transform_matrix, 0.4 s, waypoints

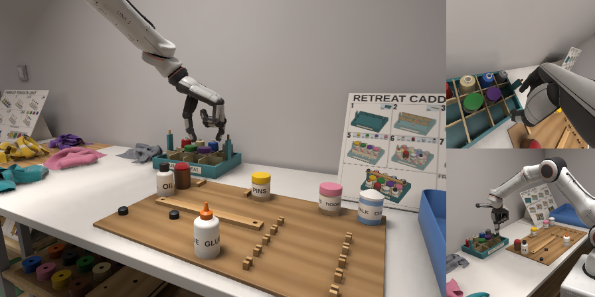R 781 -173 128, 1 0 -100, 54 -84 0, 37, tips 21 26 176, 21 107 178, 9 61 105, -14 57 93, -30 56 84. Base. Camera -17 -573 298, 89 38 -23, 39 -92 -1
matrix: 0.844 0.536 0.008 0.781 0.536 -0.844 0.003 -0.173 0.008 0.002 -1.000 0.128; gripper: 0.037; thumb: 0.021 0.026 0.176; index: 0.021 0.107 0.178; middle: 0.009 0.061 0.105; ring: -0.014 0.057 0.093; little: -0.030 0.056 0.084
base: 0.000 0.000 0.000

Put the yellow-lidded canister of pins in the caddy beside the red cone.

matrix: 0.859 0.512 0.005 0.691 0.512 -0.859 0.001 -0.308 0.004 0.002 -1.000 0.124; index: 0.022 0.107 0.178; middle: 0.009 0.062 0.105; little: -0.030 0.056 0.085
